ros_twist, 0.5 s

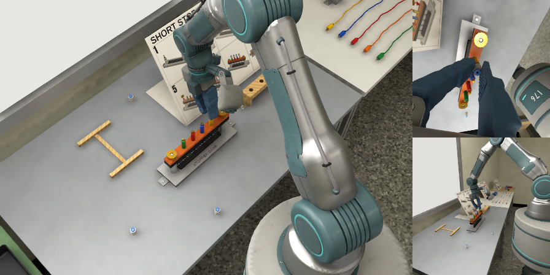R 507 -108 141, -26 -3 -97, -96 -9 26, 13. Camera -98 416 1187, 43 -36 -82, -64 -77 0

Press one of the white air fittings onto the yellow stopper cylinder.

twist: {linear: {x: -0.009, y: 0.000, z: -0.005}, angular: {x: 0.01, y: -0.05, z: 0.00}}
gripper: {position: 0.000}
